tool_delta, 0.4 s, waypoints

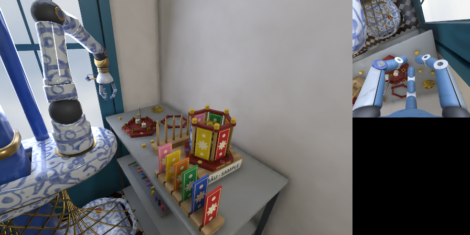R -410 367 978, 0 100 0, 29 0 96, 21, tips 0 -18 146, 17 9 146, -16 9 147. Base. Camera 542, 1 46 89, 100 -2 0

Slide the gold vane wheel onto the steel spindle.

R500500500500500500499t500501500i500500500m499500500 B500510500
